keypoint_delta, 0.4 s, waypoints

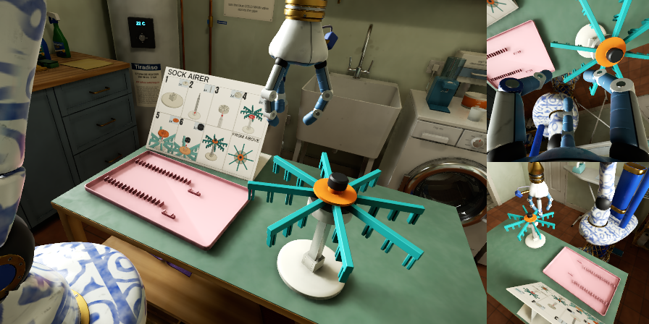R 92 177 459, 0 100 -1, 24 -1 -97, 56, tips 0 -36 147, 31 18 147, -31 18 147. Camera 514, 4 53 85, 100 -8 0

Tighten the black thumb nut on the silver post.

R497499502500500496498500505t500500500i500500500m500500500
